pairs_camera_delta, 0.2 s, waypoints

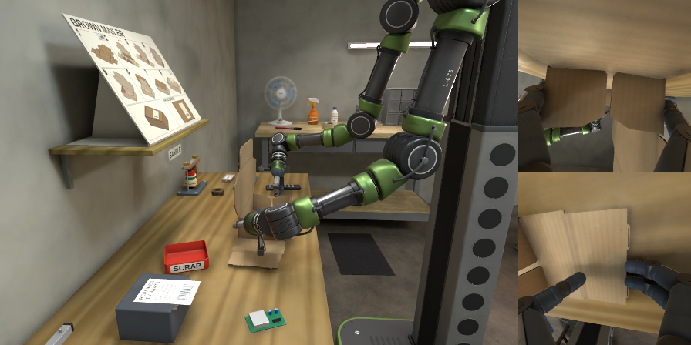R 74 103 1357, -3 100 5, 16 -5 99, 49, tips 0 -33 130, 12 33 131, -12 33 131. L 13 170 1031, 11 24 97, -99 -2 11, 126, tips 0 87 137, 12 -78 143, -12 -84 139. Base. Camera 498, -1 -96 -28

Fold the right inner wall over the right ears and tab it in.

R: position x=+0 y=-11 z=-10 rotation rx=-0.2 ry=-0.1 rz=+0.0 grip=-15 thumb thumb_x=+0 thumb_y=+0 thumb_z=+0 index index_x=+0 index_y=-6 index_z=-2 middle middle_x=+0 middle_y=-5 middle_z=-2 | L: position x=+0 y=+0 z=+2 rotation rx=+0.1 ry=-0.2 rz=+0.0 thumb thumb_x=+0 thumb_y=-11 thumb_z=+6 index index_x=+0 index_y=+20 index_z=+7 middle middle_x=+0 middle_y=-1 middle_z=+0 | base forward=+0 left=+0 turn_left=+0.0
